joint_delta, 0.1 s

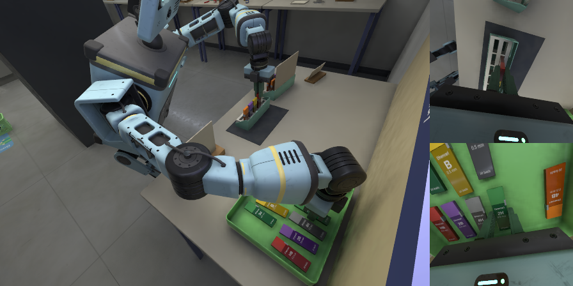R joints 120 43 -95 54 -87 86 -133, 640 -431 17, -1 1 -100, 59 81 0, 28. L joints 139 20 -104 96 107 -79 -48, 501 48 102, 2 -3 -100, 85 -52 3, 8. Torso joints 367. Base. Camera 459 -692 582, -18 67 -72, 98 11 -13

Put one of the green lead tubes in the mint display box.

R500500500500500500500494 L494480492485495489502498
